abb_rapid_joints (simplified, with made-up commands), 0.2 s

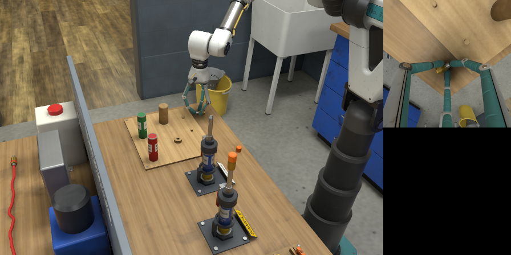R joints 55 88 -92 123 67 -60 116, 348 -463 8, 0 0 -100, 26 -97 0, 16, tips 0 -15 199, 12 7 199, -12 8 199. Torso joints 472. Base. Camera 842 607 804, -32 -73 -60, -92 38 2
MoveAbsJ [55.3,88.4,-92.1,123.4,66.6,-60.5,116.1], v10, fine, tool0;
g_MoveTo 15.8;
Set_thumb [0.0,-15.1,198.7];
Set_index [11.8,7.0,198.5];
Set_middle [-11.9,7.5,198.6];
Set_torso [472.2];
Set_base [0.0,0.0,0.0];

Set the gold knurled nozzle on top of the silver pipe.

MoveAbsJ [55.5,88.5,-91.8,123.8,66.8,-61.0,116.2], v10, fine, tool0;
g_MoveTo 0.4;
Set_thumb [0.0,-10.2,197.4];
Set_index [7.5,4.7,197.1];
Set_middle [-6.8,3.3,196.5];
